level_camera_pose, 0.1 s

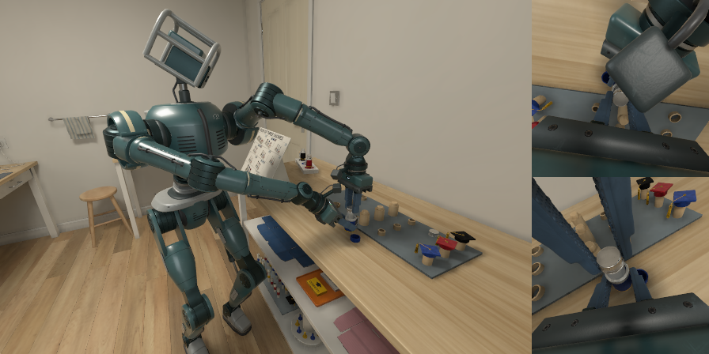R 263 440 704, 80 60 5, 5 2 -100, 34. L 267 377 705, 0 100 0, -32 0 95, 26. Base. Camera 484, -2 34 94, 100 5 0
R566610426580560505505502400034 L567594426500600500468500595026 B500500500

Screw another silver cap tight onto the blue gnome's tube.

R565611430580560505505502400027 L566596430500600500468500595016
